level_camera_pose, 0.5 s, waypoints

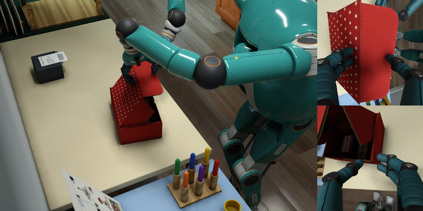R -29 913 1211, -45 72 -54, -39 38 84, 27, tips 0 -23 146, 12 21 147, -12 21 147. L -55 829 1076, 16 95 25, 95 -22 23, 67, tips 0 43 146, 12 -41 147, -12 -42 147. Base. Camera 1039, 0 67 74, 100 -1 0
R493728553455572446461538584027t500500500i500500500m500500500 L486707519516595525595478523067t500500500i500500500m500500500 B500500500

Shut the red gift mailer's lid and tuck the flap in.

R492726564456572446461538584030t500499500i500502500m500502500 L486707519517595525595478523067m500500499 B500499500
